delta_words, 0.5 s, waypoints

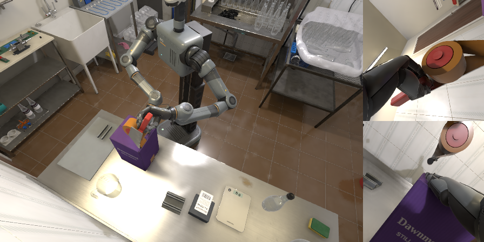R -168 947 557, -16 88 -45, -32 -48 -82, 26, tips 52 105 74, 33 143 96, 6 153 100, -22 144 97. L -140 658 414, -51 -4 -86, 79 38 -48, 16, tips 17 -26 124, 24 -58 124, 6 -59 124, -14 -60 120. Base. Camera 1195, 4 83 56, 100 -4 0

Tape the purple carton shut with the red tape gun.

R left 2 down 7 away 1 tipaway 1t500500500i500500500m500500501r500499502 L left 118 up 7 away 46 tipnear 6 cw 1 tipright 14 close 15t508461483i498520491m500512494r500503499 B500500500
